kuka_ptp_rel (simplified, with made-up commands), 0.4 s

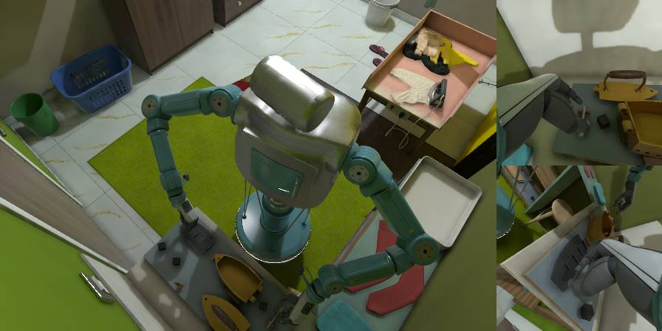R joints 37 66 -63 117 60 -37 -38, 397 -236 70, 33 -12 -94, 18 98 -7, 7, tips 16 31 123, 16 63 124, 6 44 68. L joints 31 62 -52 115 27 -40 91, 483 232 123, 17 -54 -82, -96 -29 0, 22, tips 15 -21 124, 15 -73 126, 6 -43 75. Torso joints 350. Base. Camera 621 179 1274, -42 -25 -87, -52 86 1

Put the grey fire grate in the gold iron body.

R: PTP_REL {A1 1.24, A2 1.37, A3 0.92, A4 2.38, A5 1.19, A6 -1.80, A7 0.91}
R: GRIP(0.0)
R: SET_thumb({thumb_x 0.1, thumb_y 0.7, thumb_z -0.9})
R: SET_middle({middle_x 0.1, middle_y 0.1, middle_z -3.8})
L: PTP_REL {A1 -0.05, A2 0.04, A3 0.02, A4 0.06, A5 -0.05, A6 0.00, A7 0.05}
